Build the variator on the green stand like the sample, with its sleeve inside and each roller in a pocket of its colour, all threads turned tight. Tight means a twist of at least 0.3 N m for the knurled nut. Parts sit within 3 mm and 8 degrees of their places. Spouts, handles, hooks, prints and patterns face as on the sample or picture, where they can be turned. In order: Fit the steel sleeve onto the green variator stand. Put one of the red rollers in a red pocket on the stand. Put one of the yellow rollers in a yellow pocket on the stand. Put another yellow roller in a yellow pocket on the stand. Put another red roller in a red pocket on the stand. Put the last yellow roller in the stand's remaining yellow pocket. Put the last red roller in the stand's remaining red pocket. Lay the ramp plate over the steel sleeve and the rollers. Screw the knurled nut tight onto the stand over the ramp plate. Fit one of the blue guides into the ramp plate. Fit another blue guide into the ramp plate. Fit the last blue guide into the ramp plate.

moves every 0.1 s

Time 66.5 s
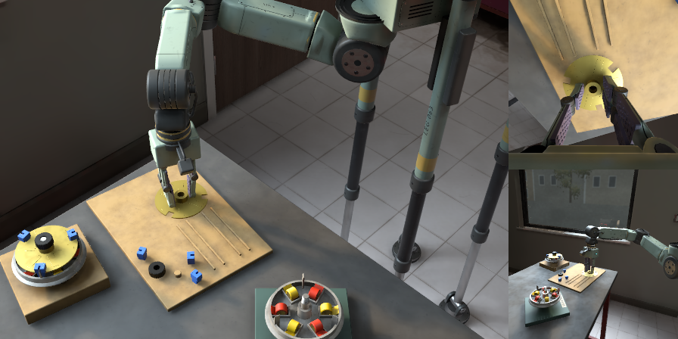C543 R463731483500600500406500465029e470678573

hold
hold
hold
hold
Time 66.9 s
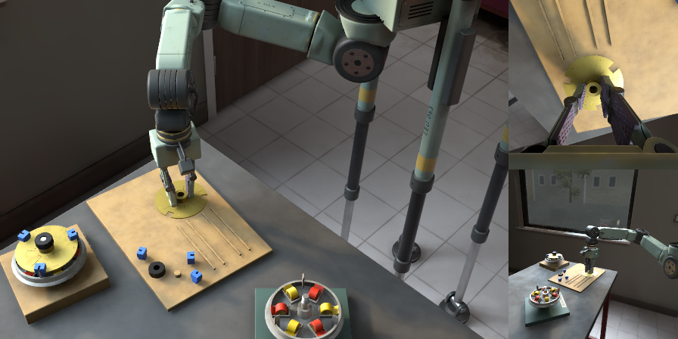C543 R463731483500600500406500465025e470678573

hold
hold
hold
R502493498500499500500
R505485493500497500500
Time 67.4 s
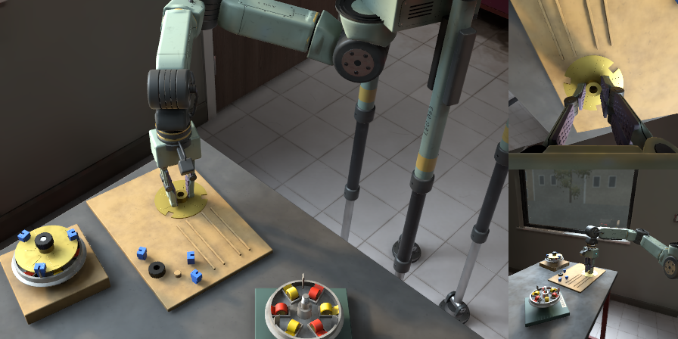C543 R463731483500600500407500464024e470678573

R514479481500492500500
R523477469500486500500
R530479460500482500500
R532482457500481500500
